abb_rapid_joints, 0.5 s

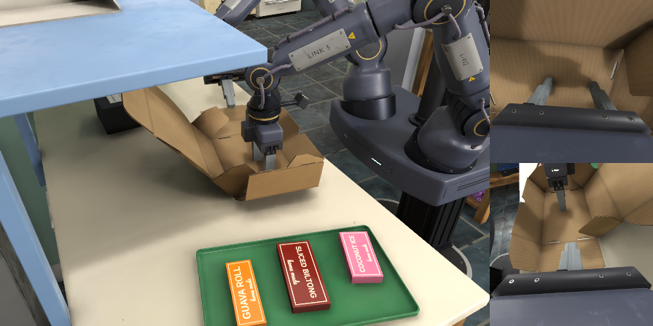R joints 26 31 14 98 34 57 64, 494 -160 68, 14 81 -57, 99 -17 1, 0. L joints -19 44 3 85 -24 60 28, 507 58 15, 0 0 -100, 12 99 0, 70. Torso joints 368. Base. Camera 830 719 542, -32 -75 -58, -92 40 -1
T_ROB_R: MoveAbsJ [25.8,30.7,14.2,97.6,34.0,57.1,64.1], vmax, fine, tool0;
T_ROB_R: g_MoveTo 0.0;
T_ROB_L: MoveAbsJ [-18.7,44.0,3.0,85.5,-24.2,60.1,27.8], vmax, fine, tool0;
T_ROB_L: g_MoveTo 69.9;
Set_torso [367.7];
Set_base [0.0,0.0,0.0];

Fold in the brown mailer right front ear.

T_ROB_R: MoveAbsJ [30.1,14.9,10.6,122.6,32.8,48.1,57.3], vmax, fine, tool0;
T_ROB_R: g_MoveTo 0.1;
T_ROB_L: MoveAbsJ [-18.5,44.7,2.9,85.7,-24.4,59.4,27.9], vmax, fine, tool0;
T_ROB_L: g_MoveTo 70.2;
